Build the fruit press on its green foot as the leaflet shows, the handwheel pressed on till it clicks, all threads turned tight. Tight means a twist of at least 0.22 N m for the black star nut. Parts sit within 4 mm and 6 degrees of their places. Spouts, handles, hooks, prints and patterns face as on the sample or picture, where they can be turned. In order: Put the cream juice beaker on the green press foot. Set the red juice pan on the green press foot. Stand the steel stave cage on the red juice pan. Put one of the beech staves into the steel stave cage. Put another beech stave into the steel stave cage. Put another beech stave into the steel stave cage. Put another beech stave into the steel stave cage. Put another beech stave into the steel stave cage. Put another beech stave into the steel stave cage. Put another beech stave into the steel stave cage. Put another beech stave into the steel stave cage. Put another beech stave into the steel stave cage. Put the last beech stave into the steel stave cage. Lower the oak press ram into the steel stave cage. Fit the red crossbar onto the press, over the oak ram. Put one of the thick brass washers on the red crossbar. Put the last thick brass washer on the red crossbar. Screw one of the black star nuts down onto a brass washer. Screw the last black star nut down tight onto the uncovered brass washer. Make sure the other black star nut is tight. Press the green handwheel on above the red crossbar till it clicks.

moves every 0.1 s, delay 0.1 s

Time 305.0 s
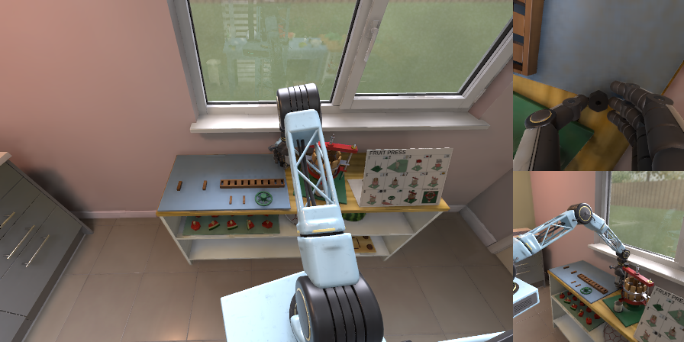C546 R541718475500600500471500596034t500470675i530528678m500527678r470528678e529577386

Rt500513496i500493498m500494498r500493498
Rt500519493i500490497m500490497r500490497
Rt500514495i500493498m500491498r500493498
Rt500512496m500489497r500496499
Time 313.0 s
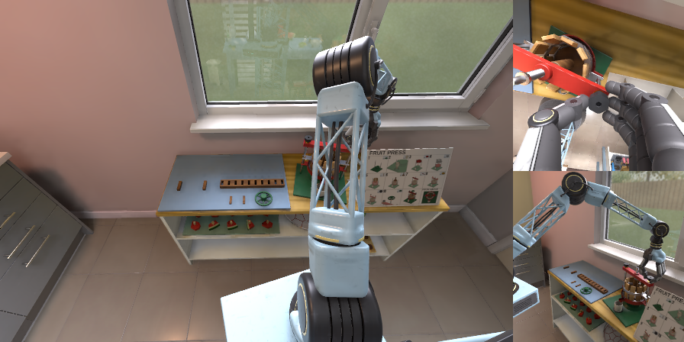C546 R620657446500600500599500510030t500473676i530520677m500526678r470519677e547545367

R501500500500545499500i500499500m500491498
R501500500500545499500t500507498i500501500m500492498r500501500
R501500500500545500500t500505498m500493498r500502500
R501500500500545500500t500504499i500502501m500494498r500503501
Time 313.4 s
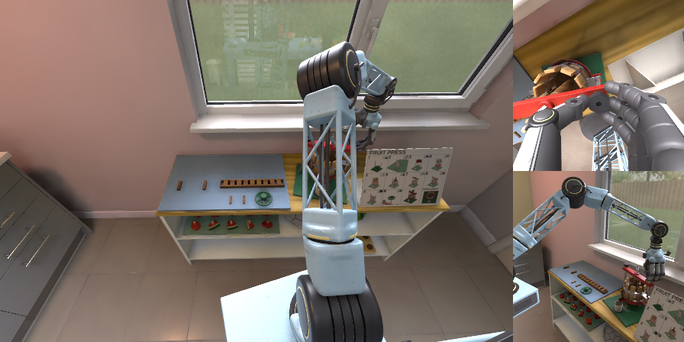C546 R620656446500600500584500446030t500473676i530518677m500526679r470517677e540550371

R501501500500545500500i500502501
R501500500500544500500t500506498i500501500m500493498r500501500e487515510
R501500499500544500500t500507498m500492498r500499500
R501500499499545500500i500499500
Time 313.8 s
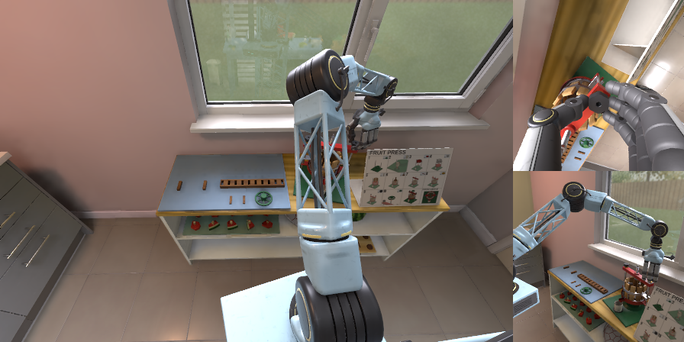C546 R620656446500600500532500405031t500472676i530520677m500526678r470520678e535555375

R501500499500545500500t500508498i500499500m500491498
R501501500500544500500
R500500499500539500500t500507498m500492498
R501500499500531500500t500506499m500493498e492512507
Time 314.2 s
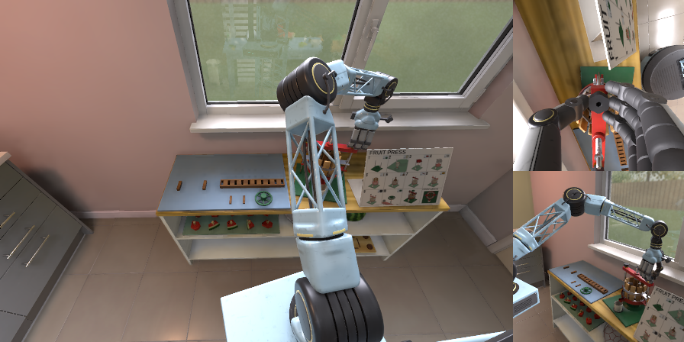C546 R620656447500600500466500406030t500473676i530519677m500526679r470519677e531561378

R500500499500518500500t500504499i500501500r500501500
Rt500504499m500494498
R501500499500501500500t500503499i500502500r500502500
hold
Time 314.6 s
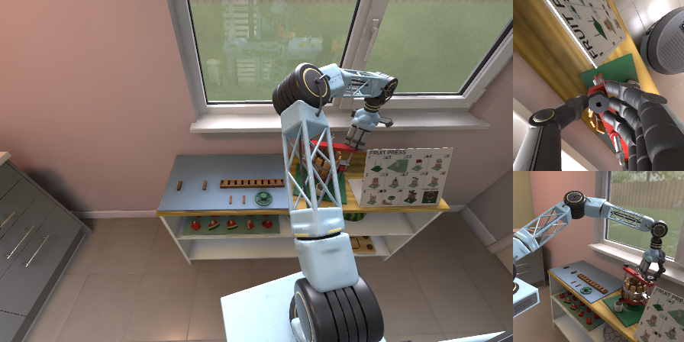C546 R620656446500600500439500421030t500473676i530520677m500527679r470519677e528564380

Rt500503499m500495499
R500500499500498500500t500501500i500499500m500498500r500499500
R500500499500497500500t500499500i500499500m500501500r500499500
Ri500500501r500501500
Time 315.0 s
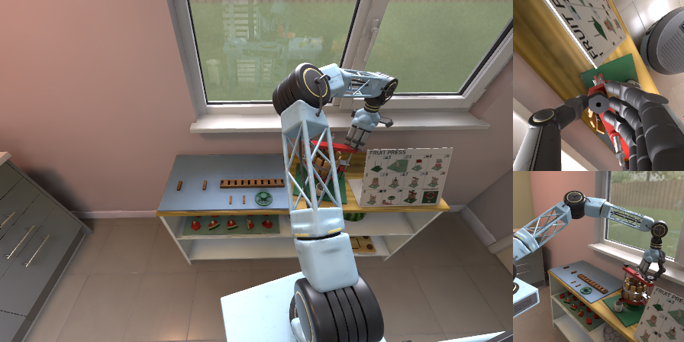C546 R620656446500600500440500420031t500472676i530521677m500527679r470521677e528564380

R500501500499498500500i500501500m500501500
R500500500500490500500t500499500i500502500m500501500r500502500
R500500500500480500500t500498500i500503500m500503500r500503500
R500499500500469500500t500494500i500508500m500506500r500507500
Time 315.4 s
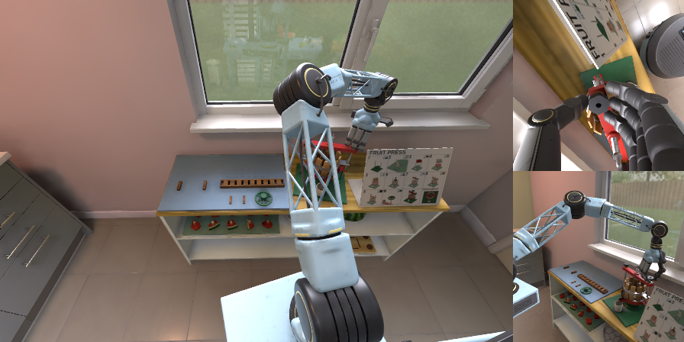C546 R620657446500600500446500416034t500471676i530521677m500528679r470521677e529563379

R499500500500460500500t500493499i500510500m500506499r500510500
R500500500500456500500t500495499m500503499r500509500
R500499500500456500500t500498500e510488493
R499500501500456500500
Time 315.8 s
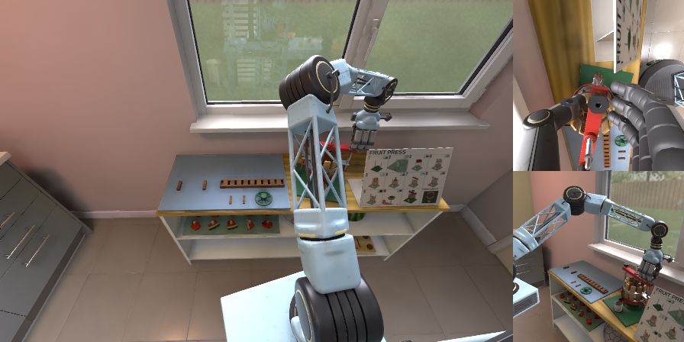C546 R620657446500600500507500400046t500465676i530531677m500534678r470531678e534557376

R500500500500456500500i500501500
R501499499500455501500i500501501
R500499500500455501500e512489492
R500500500500456500500
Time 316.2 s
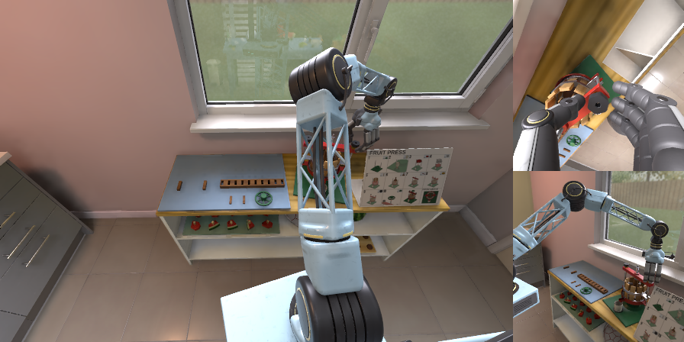C546 R620657446500600500562500421046t500464676i530532678m500533678r470533678e538552373

R499500500500456500500
R500499499500456500500
R500499500501456501500
R500500500500455501500
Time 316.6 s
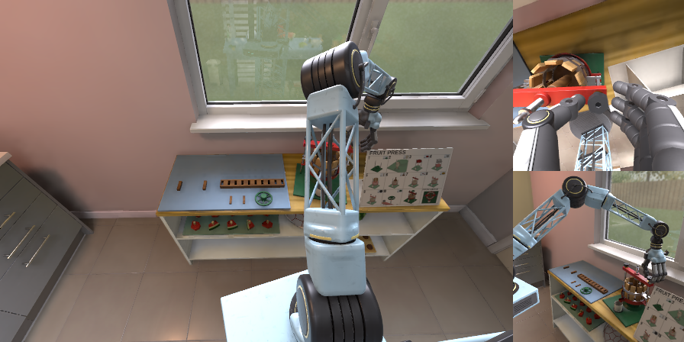C546 R620657446500600500597500477046t500464676i530533678m500533678r470533678e543548369

R500500500500454500500e513492492
R500500500500454500500
R500499500500454500500
R500499500500454501500
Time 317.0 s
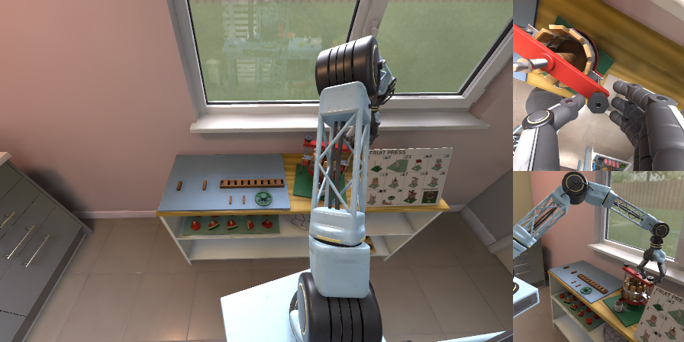C546 R620657446500600500590500544046t500464676i530533678m500533678r470533678e550544365

R500500500500454501500
R500500500500453500500
R500499499500453500500e512495492
R499500499500454501500
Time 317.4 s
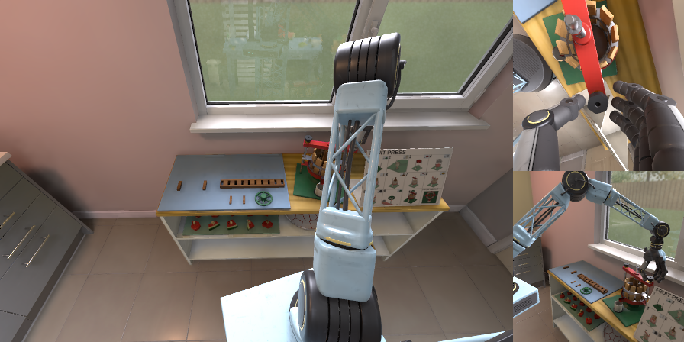C546 R620657446500600500539500592046t500464676i530533678m500533678r470533678e557541361

R499500500500454501500
R501499500500454500500
R500499500501454500500
R499500500500454500500
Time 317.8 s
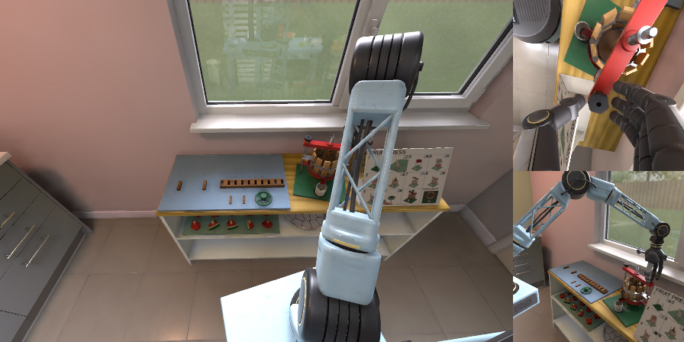C546 R620656446500600500471500596046t500464676i530533678m500533678r470533678e563539358

R500500500500454500500
R500500500500454501500
R500500500500454501500e514499494
R501500500500453500500
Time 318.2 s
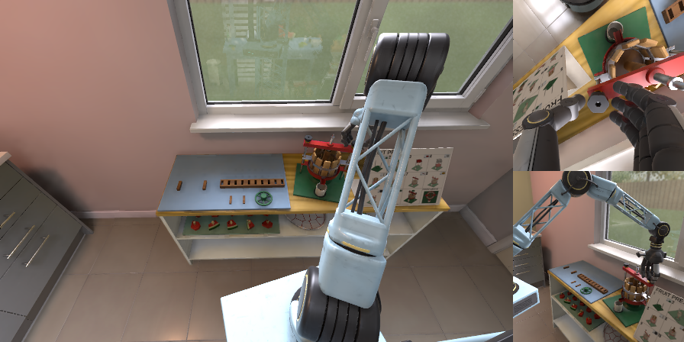C546 R620656446500600500416500554046t500464676i530533678m500533678r470533678e570538354

R500500500500453500500
R500500499500458500500
R500499500500466500500
R499499500500476500500
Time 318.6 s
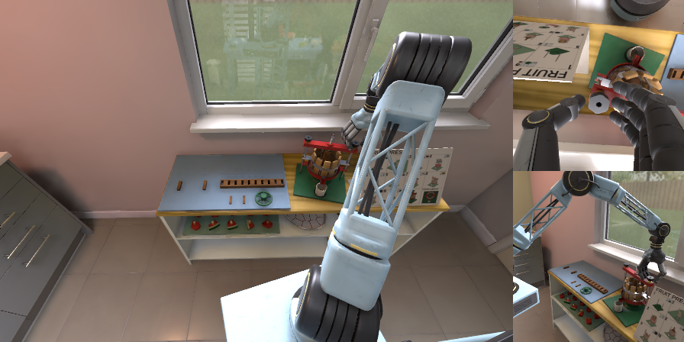C546 R620657446500600500401500489046t500464676i530533678m500533678r470533678e576538352

R499500500500489500500
hold
R500500500
hold
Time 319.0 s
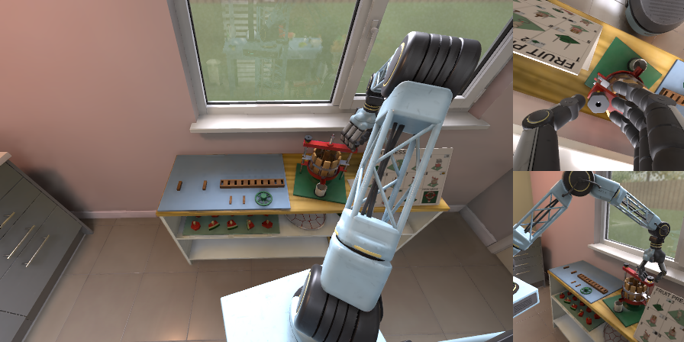C546 R620657446501600500405500468046t500464676i530533678m500533678r470533678e578538351

Rt500504500i500496500m500498501r500498501
R500500500500502501500t500506500i500494500m500494501r500494501
R499500500500503500500m500491500r500496500
R500500500500502500500t500506500i500494500m500494500r500494500
Rt500502500i500499500m500499500r500498500
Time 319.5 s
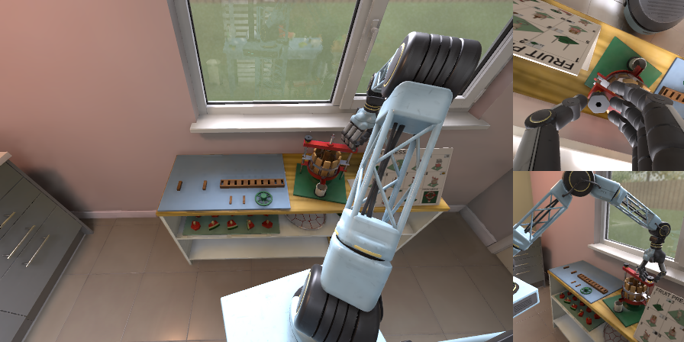C546 R620657446500600500405500470036t500469676i530528678m500529679r470529678e578538351

Rt500506498i500497499m500497499r500497499
R500500500500505500500t500514495i500493498m500492497r500493498
R499500500500515500500t500522491i500489496m500487495r500489496
R499499500500526500500t500521492i500490497m500487496r500490497
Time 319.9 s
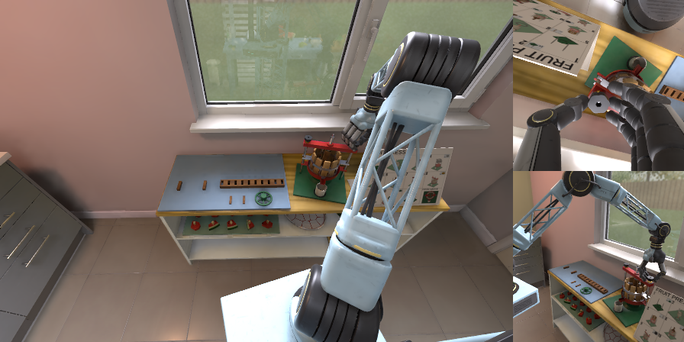C546 R620657446500600500404500473031t500472675i530524678m500527678r470525677e578538351

R498499500500537500500t500521492i500492498m500484496r500492498
R497499500500545499500t500519493i500496499m500483495
R497499500500547499500t500518494r500498500
R497499500500547500500t500514496i500502501m500486497r500502501
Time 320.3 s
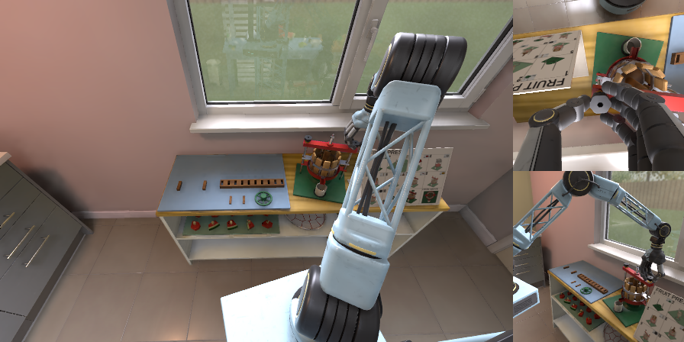C546 R620657446500600500403500524029t500476675i530513674m500528678r470514674e573538353

R497499501500547500500t500511496i500503501m500488497r500504501e481501509
R497499501500547500500t500508498i500505502m500490498r500505502
R497500502500547499500t500505498i500505502m500491498r500505502
R498500502500547499500i500504502m500490498
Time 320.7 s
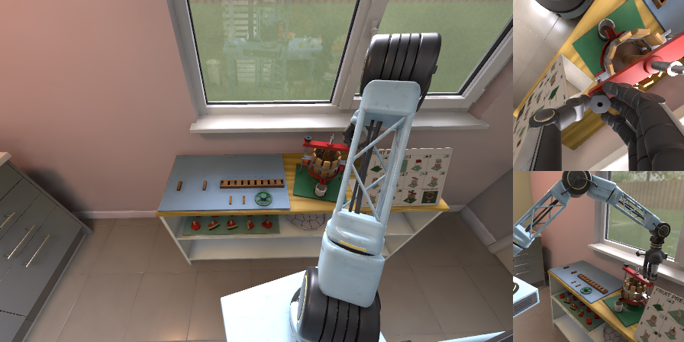C546 R620657446500600500442500581030t500474675i530516675m500528678r470517675e567539356

R499500501500547500500t500506498i500503501m500491498r500503501
R499500501500546500500m500492498
R499500501500546500500t500509498m500492498r500501500
R499500501500547500500t500510497i500499499m500491497r500499499
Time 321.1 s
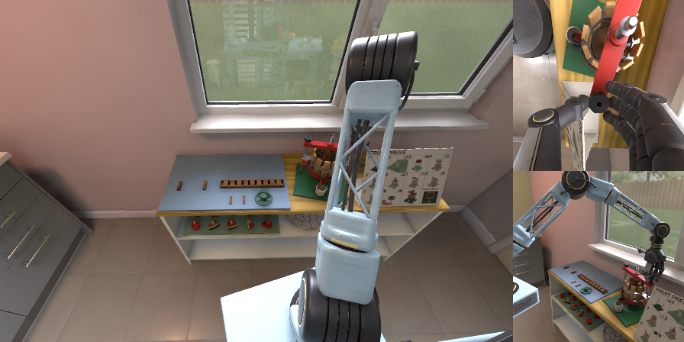C546 R620657446500600500508500600031t500473676i530520677m500527678r470520677e560540360

R499500501500547500500e481508510
R500500501500547500500
R500500501500546499500t500511497
R500500501500546499500t500512496i500499500m500490497r500499500
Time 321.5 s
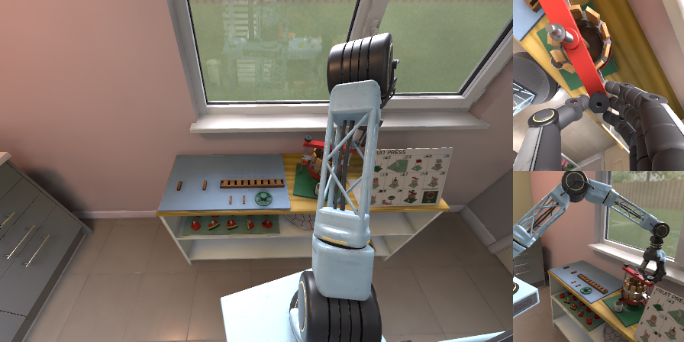C546 R620657446500600500576500565030t500473676i530519676m500527678r470520676e551543364

R500500501500547500500m500489497
R501500501500547500500t500512496i500498500r500498500
R501500501500546500500i500499500r500499500
R501500501500546500500t500511497
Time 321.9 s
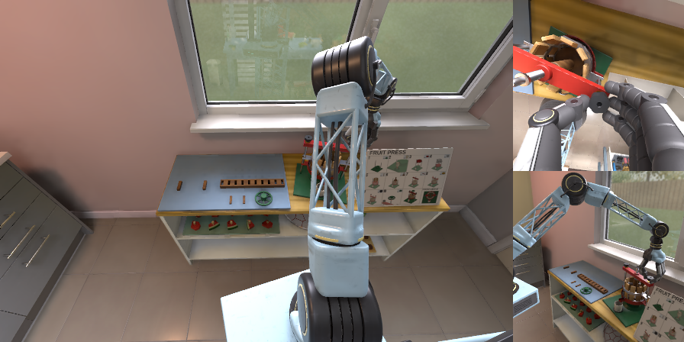C546 R620657446500600500600500509030t500474676i530518676m500527678r470519676e547546367

R501500500500546500500t500510497i500501500m500489497r500501500e484512511
R501500500500545499500t500508498m500490498
R501500500500544499500r500502501
R502500500500544500500t500507498i500501501
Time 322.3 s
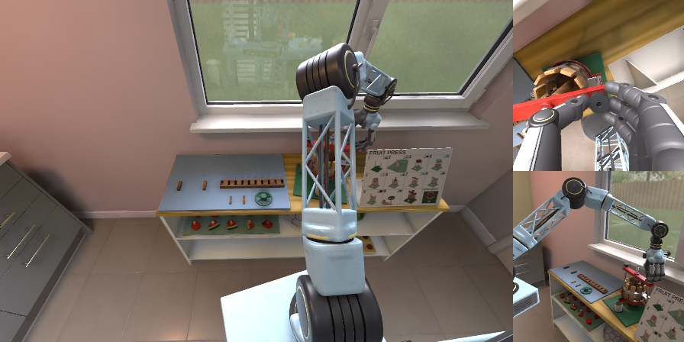C546 R620657446500600500583500444030t500474676i530518676m500527678r470519676e540550371

R501500500500544500500
R501500499500545500500t500506498i500502500m500493498r500501500
R501500499500545500500t500505498i500502500r500501500
R501500499499544500500t500505499r500502500e487516510
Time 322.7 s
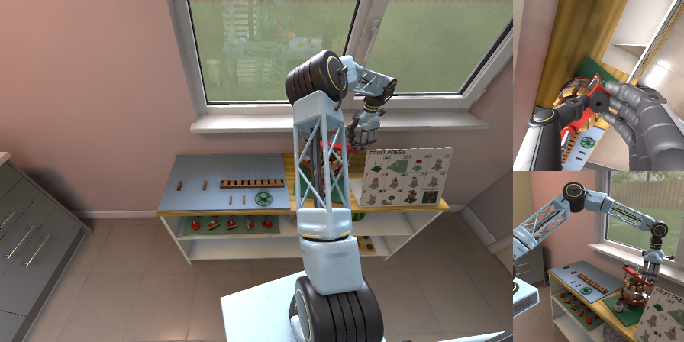C546 R620657446500600500522500402031t500473676i530520677m500527679r470520677e534556375

R501500499499544500500t500506498m500492498r500501500
R500500500500544500500t500510497i500498500m500491498r500499500
R501500499500543500500t500512496m500490497r500497499
R500500499500536500500i500497499m500489497
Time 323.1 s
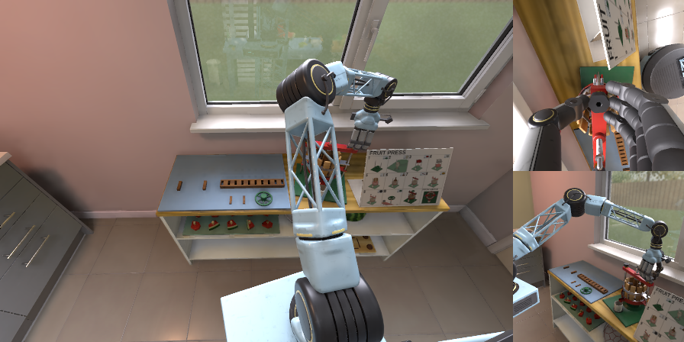C546 R620657446500600500464500407031t500473676i530520677m500527679r470521677e530561378

R500500499500526500500e492511505
R500500499500514500500t500510497i500499500
Rt500509497m500490497
Ri500501500r500501500
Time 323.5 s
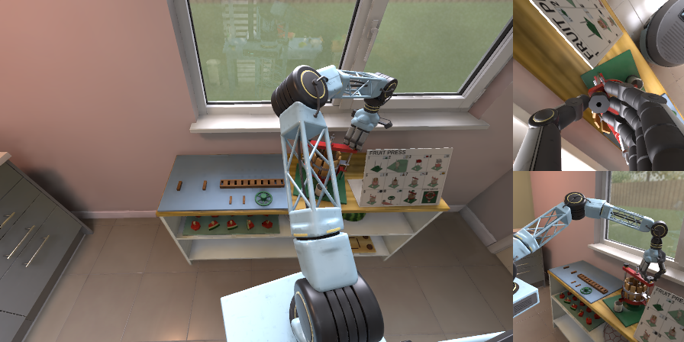C546 R620657447500600500430500428030t500474676i530518676m500527679r470519676e527566381

Rt500508498i500501500r500501501
Rt500505498m500493498
R500500499500498500500t500502500i500499500m500498500r500499500
R500500499500497500500t500499500i500499500m500501500r500499499
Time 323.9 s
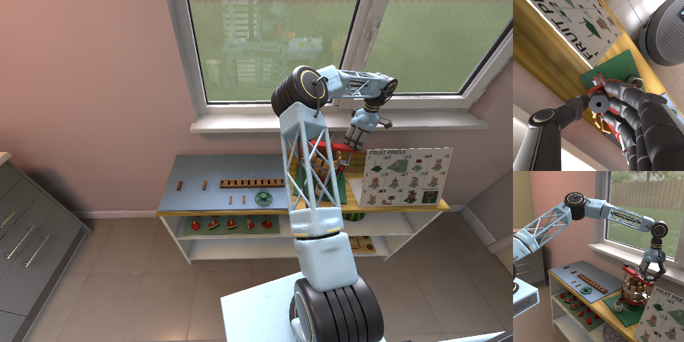C546 R620657447500600500431500428031t500473676i530519676m500527679r470520677e528566381

Ri500501500r500500499
R500500499500496500500m500501500r500502500
R500500500500488500500t500499500i500502500m500501500
R500500500500477500500t500497499i500504500m500504499r500504500
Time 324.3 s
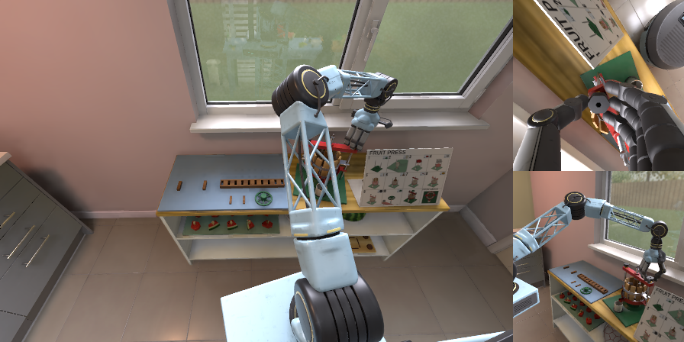C546 R620657446500600500438500422034t500471676i530519676m500528679r470520676e528565380

R499500500500466500500t500492500i500511501m500506500r500510501
R499499500500459500500i500512501m500505500r500511501
R500499500500456500500t500496500m500502500
R500500500500456500500i500505501r500505501e509488493
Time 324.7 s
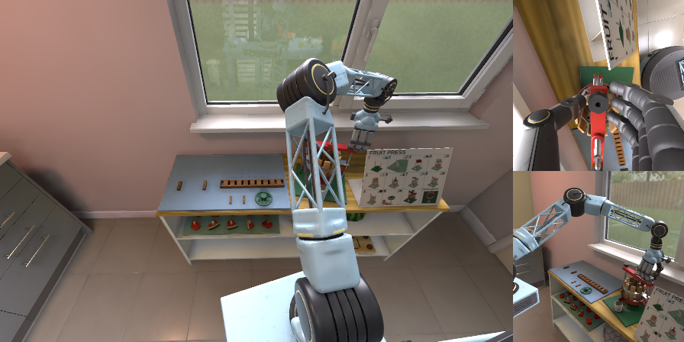C546 R620657446500600500483500401045t500465676i530529677m500533679r470529677e531560378

R500500500500456500500
R499500500500456500500
R500499499500456500500i500501500
R500499500500456501500
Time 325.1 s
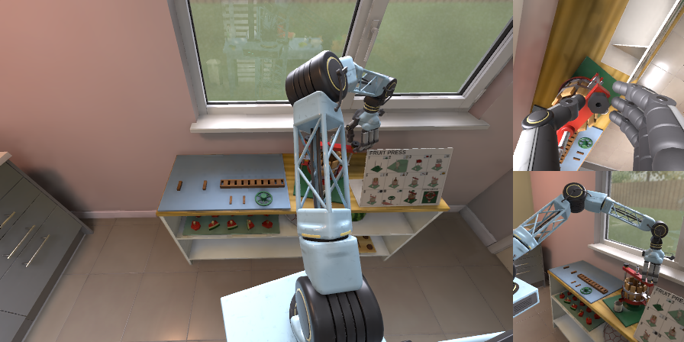C546 R620657446500600500548499412045t500465676i530532678m500533678r470532678e536555375

R500499500500456501500e512490492
R500500500501456500500
R499500500501456500500
R500499500500455500500
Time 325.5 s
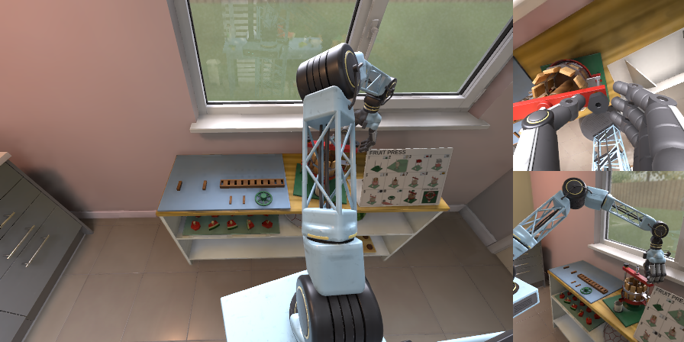C546 R620657446500600500592500461045t500465676i530533678m500533678r470532678e541550371

R501500500500454500500
R500500500500454501500
R500499499500454500500
R500500500500454500500e512493493
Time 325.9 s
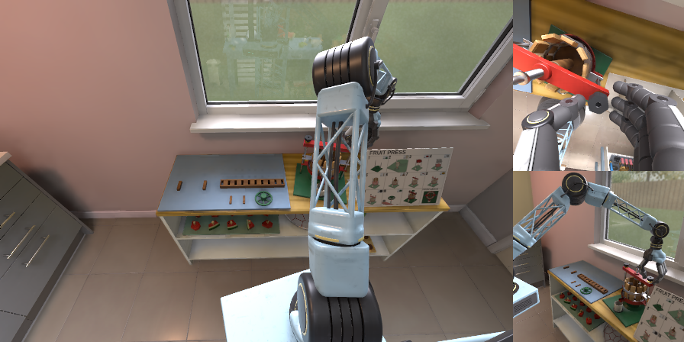C546 R620657446500600500596500529045t500465676i530533678m500533678r470532678e548545367

R499500500500454500500
R500500500500454500500
R500499500500454501500
R500499500500454501500
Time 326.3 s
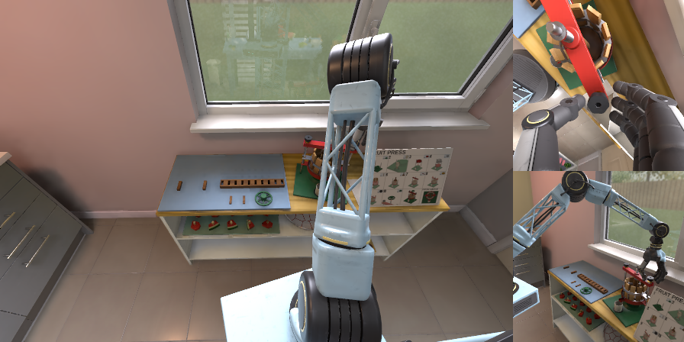C546 R620657446500600500555500584045t500465676i530533678m500533678r470532678e554542363

R500500500500454500500
R500500499500454500500
R499500500500454500500
R500499500500454500500e512497494
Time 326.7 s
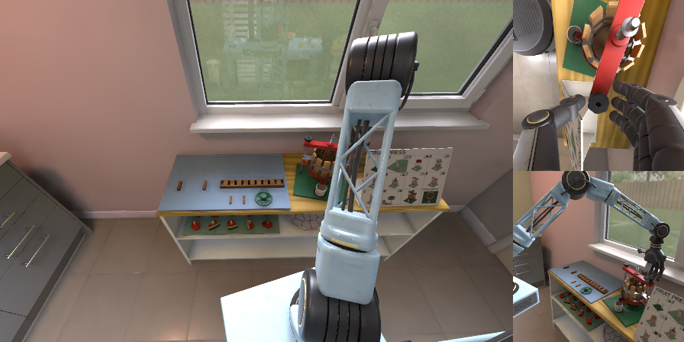C546 R620657446500600500488500599045t500465676i530533678m500533678r470532678e561540359

R500499500500454500500
R500500500500454501500
R500500500500454501500
R500500500500454500500
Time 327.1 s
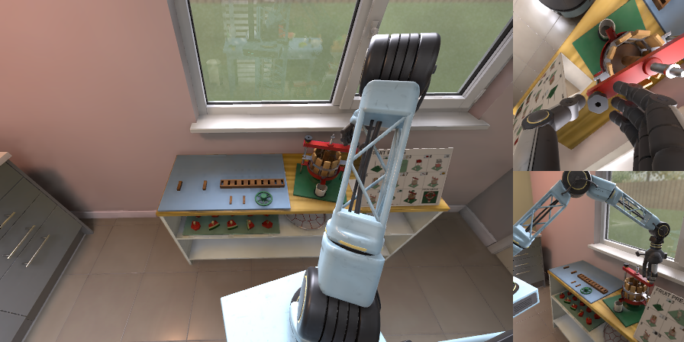C546 R620657446500600500427500568045t500465676i530533678m500533678r470532678e567539356

R499500500500454500500
R500500500500454500500
R501500500500455500500
R499500500500461501500
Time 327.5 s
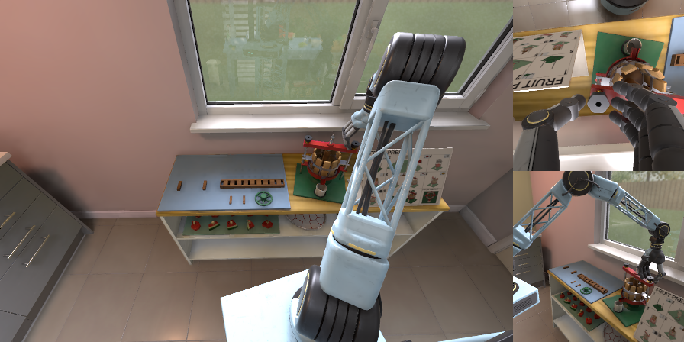C546 R620657447500600500400500505045t500465676i530533678m500533678r470532678e574538353

R499499500500470501500
R500500500500483500500
R500500499500494500500
hold
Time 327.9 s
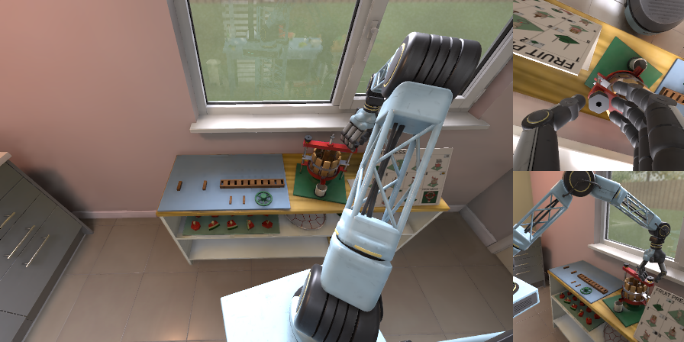C546 R620657446500600500405500468045t500465676i530533678m500533678r470532678e579538351

hold
R500500500500502500500t500501500i500499500m500498500r500499500
R500500501500503500500t500504500i500496500m500495500r500496500
Rt500505500i500495500m500494500
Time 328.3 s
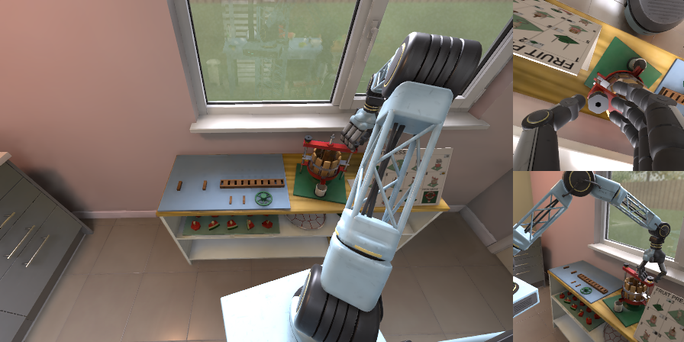C546 R620657446500600500405500469044t500465676i530533678m500532678r470532678e579538351

R500500500500501500500i500495500m500494500r500496500
Rt500505500i500495500m500494500r500496500
R500499499500502500500t500504500i500495500r500496500
R500500500500511500500t500504500m500499499r500496500
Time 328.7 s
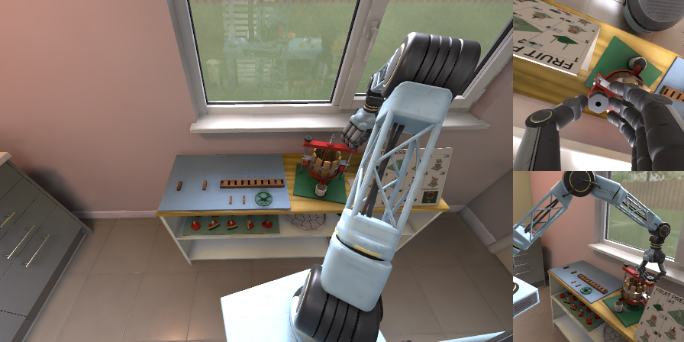C546 R620657446500600500404500471032t500471676i530526678m500526679r470526678e579538351

R500500500500522500500t500507498i500497499m500494498r500497499
R500500500500533500500t500516495i500494498m500489497r500494498e485499506
R500500500500542499500t500522491i500490496m500485495r500491496
R499500500500546499500i500492497r500492497
